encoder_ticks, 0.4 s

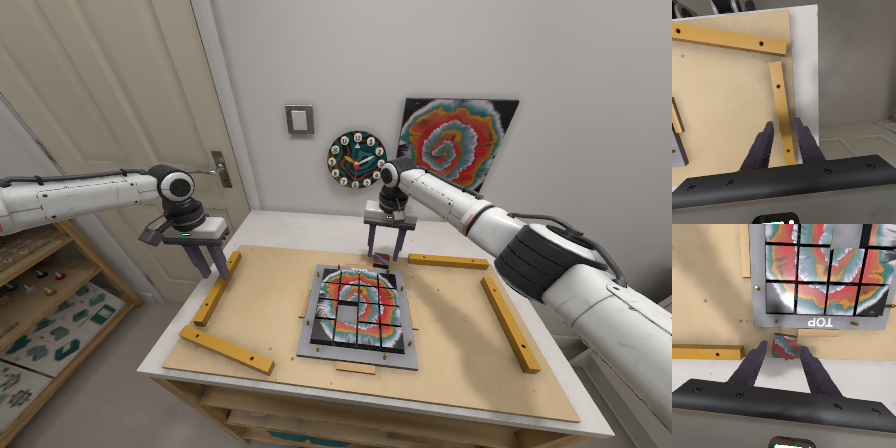R joints 78 9 -71 40 69 -91 42, 626 -139 891, 0 0 -100, 23 97 0, 62. L joints 100 45 -114 79 100 -75 29, 538 313 911, 0 0 -100, 5 100 0, 38. Torso joints 387. Base. Head 0 38. Camera 156 0 1369, 79 0 -61, 0 -100 0
2931,2145,1238,2500,2838,1014,2526,62,3186,2562,753,2952,3188,1194,2375,38,387,0,0,2048,2048,2479

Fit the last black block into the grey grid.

2918,2140,1237,2490,2831,1029,2522,62,3186,2562,753,2952,3188,1194,2375,38,387,0,0,2048,2047,2480
